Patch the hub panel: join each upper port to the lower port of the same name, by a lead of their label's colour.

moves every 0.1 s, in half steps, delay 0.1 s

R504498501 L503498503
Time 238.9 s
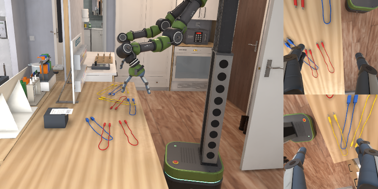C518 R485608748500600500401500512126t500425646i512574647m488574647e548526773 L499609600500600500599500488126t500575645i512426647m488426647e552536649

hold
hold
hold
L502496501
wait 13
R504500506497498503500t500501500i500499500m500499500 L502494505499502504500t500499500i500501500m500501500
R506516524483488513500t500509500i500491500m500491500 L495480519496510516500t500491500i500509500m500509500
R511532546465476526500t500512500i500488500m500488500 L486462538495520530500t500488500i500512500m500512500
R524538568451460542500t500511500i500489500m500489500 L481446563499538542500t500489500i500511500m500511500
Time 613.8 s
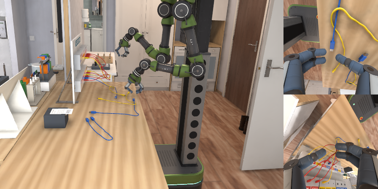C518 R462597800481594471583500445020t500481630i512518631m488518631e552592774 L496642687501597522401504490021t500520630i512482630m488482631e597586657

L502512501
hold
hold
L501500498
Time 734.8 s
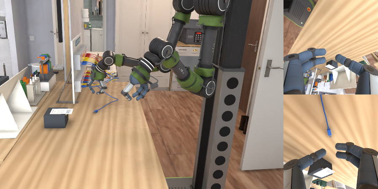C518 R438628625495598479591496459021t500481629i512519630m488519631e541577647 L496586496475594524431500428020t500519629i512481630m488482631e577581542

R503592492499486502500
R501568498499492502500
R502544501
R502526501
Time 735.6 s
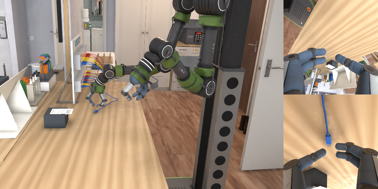C518 R438645624496597478594497467021t500481629i512519630m488519631e541577647 L496586496475594524431500428020t500519629i512481630m488482631e578581542

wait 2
R501510506500502500500
R502520511
R503528514
R505532515498502499500
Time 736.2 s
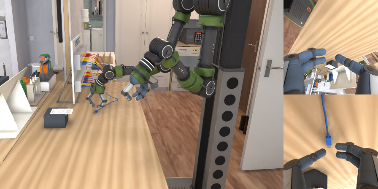C518 R438647624496597478594497467021t500481629i512519630m488519631e541577647 L496586496475594524431500428020t500519629i512481630m488482631e577581542

R504534512
R502534508
R502530504
R502524501
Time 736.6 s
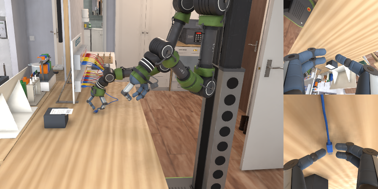C518 R438653626496597477594496466021t500481629i512519630m488519631e540577647 L496586496475594524431500428020t500519629i512481630m488482631e577581542

R502518501
R502512501
hold
Rt500499501
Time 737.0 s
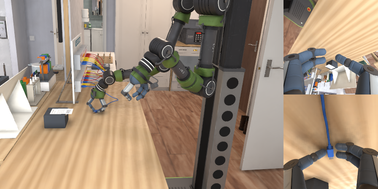C518 R438655626496597477594496466020t500481629i512519630m488519631e539577647 L496586496475594524431500428020t500519629i512481630m488482631e577581542

R504506500500500500500i500500501
Rt500498501
Rt500498502
R503506502500500500500
Rt500498502
Rt500497502
Rt500502501i500496501m500496500
Rt500504501m500495500
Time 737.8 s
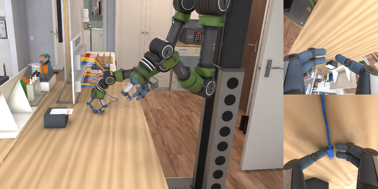C518 R438655626495597478594497466020t500482629i512519630m488519631e539577647 L496586496475594524431500428020t500519629i512481630m488482631e577581542

R504506500i500495501m500495500
Rt500504500i500495500m500495500
Rt500499500i500495500m500499500
Rt500502499i500499500m500498499
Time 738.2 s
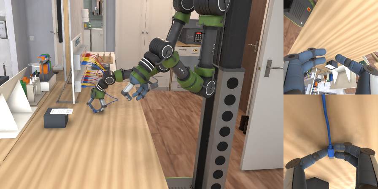C518 R438655626495597478594497466012t500485629i512514630m488514631e539577647 L496586496475594524431500428020t500519629i512481630m488482631e577581542

Rt500506496i500497498m500496497
Rt500510494i500495497m500493496
R503504502t500510495
R503494502
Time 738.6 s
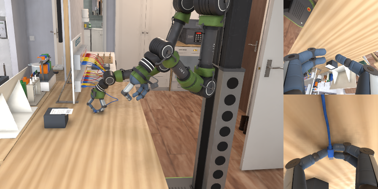C518 R438655626495597478594497466010t500486628i512513629m488513630e539577647 L496586496475594524431500428020t500519629i512481630m488482631e577581542

R503484502t500508496
R503476502t500506497m500494497
R502468501t500505498i500496498m500495498
R503464499
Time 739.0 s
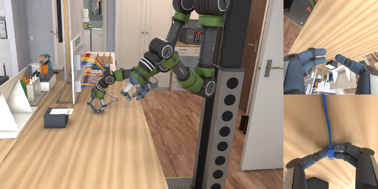C518 R438654626496597478594496466009t500487628i512513630m488513630e540577647 L496586496475594524431500428020t500519629i512481630m488482631e577581542

R503462499t500505498
R503464499
R502468501
R502476501
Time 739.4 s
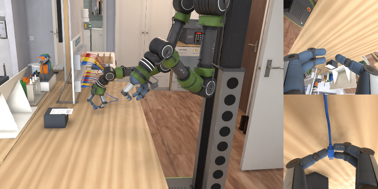C518 R438648626495597478594496466010t500486628i512514630m488513630e541577647 L496586496475594524431500428020t500519629i512481630m488482631e577581542

R502484501
hold
hold
hold
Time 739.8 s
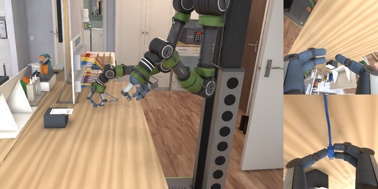C518 R438645626495597478594496466010t500486628i512514630m488513630e542578647 L496586496475594524431500428020t500519629i512481630m488482631e577581542

R502498501
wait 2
R511476509500504500500t500508495i500493497m500493496
R519452519500508500500t500510494i500492496m500492495
R530422531500516500500m500491495
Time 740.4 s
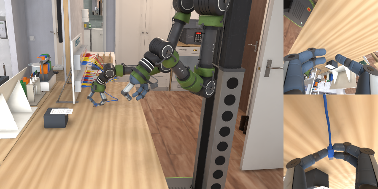C518 R439644627495597478594496465010t500487628i512513630m488513630e542578647 L496586496475594524431500428020t500519629i512481630m488482631e577581542

R536402540500524500500i500492496
R541388550500534500500t500511494i500491495
R542380560499542497500t500512493i500490495m500489495
R540378571499550497500t500513492i500488494m500488494
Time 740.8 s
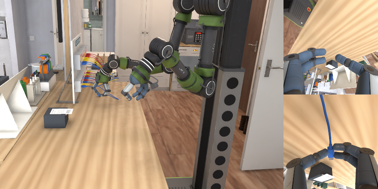C518 R444629633492597478588497452009t500487628i512513630m488513630e548579649 L496586496475594524431500428020t500519629i512481630m488482631e577581542

R535378582499554497500t500514491m500487493
R530382590499558497500
R520386598499560497500i500488493
R502392604499562497500
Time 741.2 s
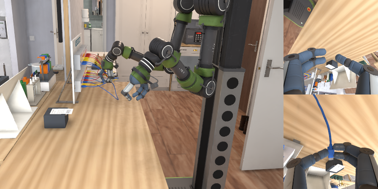C518 R449610646487597481570495429008t500488627i512513630m488513630e551580650 L496586496475594524431500428020t500519629i512481630m488482631e577581542

R483400608499562497500
R455414607501560498500
R429432599501556498500
R403454585501550498500
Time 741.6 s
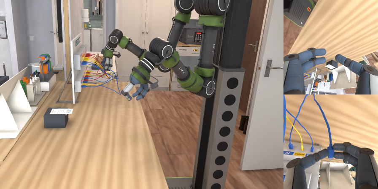C518 R445595663482597485543494410008t500488627i512513630m488513630e542578652 L496586496475594524431500428020t500519629i512481630m488482631e577581542

R387474565500544500500t500510495i500490495m500490495
R385492542500534500500t500509496
R396506526500526500500t500511494i500489494m500489494
R416510512t500513492i500488493m500488493
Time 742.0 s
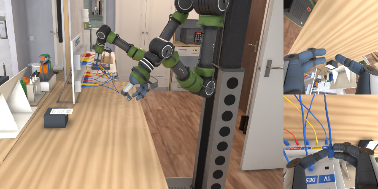C518 R428591673480597489521494402009t500487628i512513630m488513630e524571655 L496586497475594524431500428020t500519629i512481630m488482631e577581542

R440510504t500514492i500487493m500487493
R461506501
R477504499t500512493i500488493m500488493
Rt500508496i500491495m500491495
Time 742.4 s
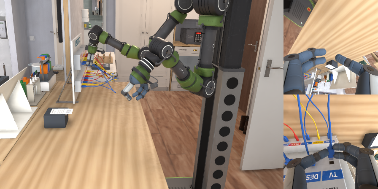C518 R417593674480597490516494402008t500488628i512513630m488513630e513565655 L496586497475594524431500428020t500519629i512481630m488482631e578581542

hold
hold
hold
hold
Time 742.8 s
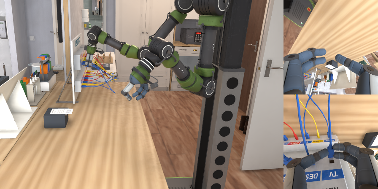C518 R416593673480597490517494402009t500487628i512513630m488513630e513564655 L496586497475594524431500428020t500519629i512481630m488482631e578581542

hold
R496498500494498494500
R488496497489496488500
R483496496489496488500
R483498496
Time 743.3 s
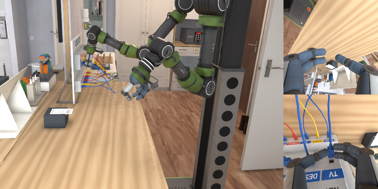C518 R416593673482598488517491402009t500487628i512513630m488513630e511563656 L496586497475594524431500428020t500519629i512481630m488482631e578581542

R485498497
R485498497
R487498499
R489498498
